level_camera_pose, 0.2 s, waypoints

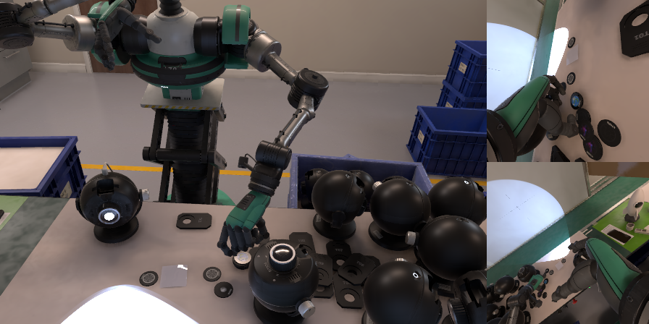R -239 242 832, 63 56 -53, -72 18 -66, 96, tips 15 -12 123, 21 106 124, 4 106 125, -13 107 122, -28 104 102. L 17 619 591, 19 94 -27, 81 0 59, 30, tips 16 -16 107, 16 -79 108, 6 -43 74, -10 -40 66, -21 -39 60. Camera 652, 1 54 84, 100 -1 0
R440560458563556447428518434096t500500500i500500500m500500500r500500500l500500500 L504655398519594473581500559030t500500500i500500500m500500500r500500500l500500500

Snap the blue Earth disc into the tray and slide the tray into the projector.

L503658397519594473581500559030t499500500
